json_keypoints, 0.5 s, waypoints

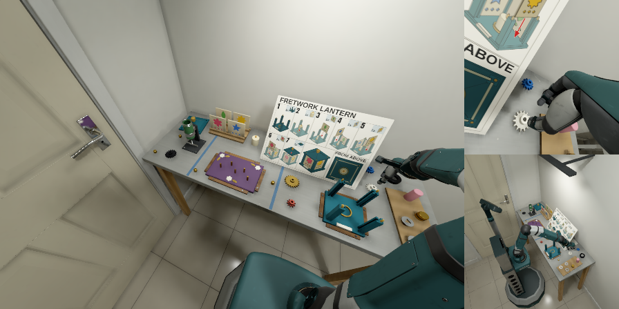R 574 -181 81, 0 0 -100, 93 -36 0, 15, tips 15 26 125, 16 68 125, 6 44 74. Base. Head 25 49. Camera 11 206 622, 59 28 -75, 42 -91 0
{"arm": {"points": [574.3, -181.0, 200.9, 557.9, -174.8, 80.9, 590.6, -187.3, 80.9], "thumb": [14.7, 25.8, 124.7], "index": [15.5, 68.2, 125.2], "middle": [6.2, 43.5, 74.0]}, "base": [0.0, 0.0, 0.000], "head": [0.435, 0.856]}

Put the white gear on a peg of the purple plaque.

{"arm": {"points": [575.6, -191.4, 169.9, 563.1, -186.6, 49.9, 587.5, -196.3, 49.8], "thumb": [15.2, 34.9, 122.9], "index": [15.6, 62.0, 124.1], "middle": [6.2, 43.5, 72.9]}, "base": [0.1, 0.0, 0.000]}
